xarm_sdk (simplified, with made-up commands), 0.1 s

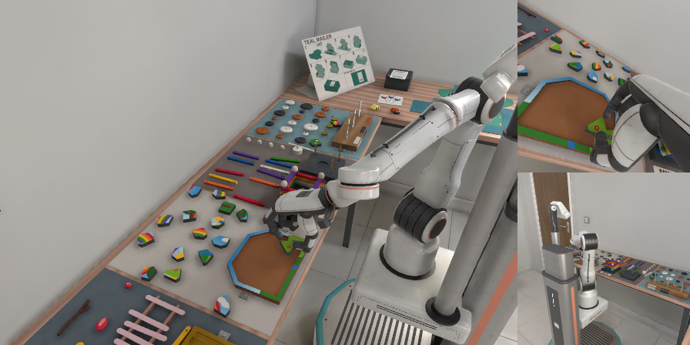R 362 273 42, 8 6 -99, 99 -15 7, 18, tips 24 39 155, 25 91 157, 9 64 89, -14 60 80, -31 59 72. Camera 87 960 787, 38 -73 -57, -89 -46 -1
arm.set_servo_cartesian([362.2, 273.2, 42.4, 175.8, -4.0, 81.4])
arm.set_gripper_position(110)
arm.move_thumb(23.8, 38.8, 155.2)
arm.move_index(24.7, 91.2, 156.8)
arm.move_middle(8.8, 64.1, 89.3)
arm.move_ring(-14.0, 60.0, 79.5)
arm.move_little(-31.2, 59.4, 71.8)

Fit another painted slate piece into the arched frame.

arm.set_servo_cartesian([350.6, 258.7, 36.1, 176.2, -4.0, 83.9])
arm.set_gripper_position(13)
arm.move_thumb(24.8, 50.0, 151.4)
arm.move_index(26.6, 80.2, 152.2)
arm.move_middle(8.8, 64.2, 89.4)
arm.move_ring(-14.2, 60.4, 79.4)
arm.move_little(-30.3, 58.7, 72.5)
